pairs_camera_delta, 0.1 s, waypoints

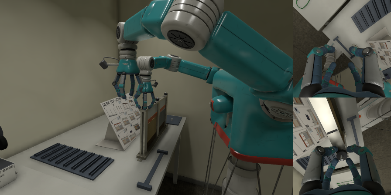R -11 46 798, -3 98 20, 8 20 -98, 34, tips 0 -24 123, 24 0 123, 0 24 123, -23 0 123. L -69 -11 585, -3 98 19, -96 -8 27, 50, tips 0 32 123, 32 0 123, 0 -32 123, -32 0 123. Base. Camera 477, 3 -98 -19

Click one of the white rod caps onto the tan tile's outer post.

R: position x=-1 y=+1 z=+0 rotation rx=+0.0 ry=-0.4 rz=-0.1 grip=+1 thumb thumb_x=+0 thumb_y=-1 thumb_z=+0 index index_x=+1 index_y=+0 index_z=+0 middle middle_x=+0 middle_y=+0 middle_z=+0 ring ring_x=-1 ring_y=+0 ring_z=+0 | L: position x=+0 y=+0 z=+0 rotation rx=+0.0 ry=+0.1 rz=+0.0 grip=-1 thumb thumb_x=+0 thumb_y=+0 thumb_z=+0 index index_x=+0 index_y=+0 index_z=+0 middle middle_x=+0 middle_y=+0 middle_z=+0 ring ring_x=+0 ring_y=+0 ring_z=+0 | base forward=-1 left=+0 turn_left=+0.0
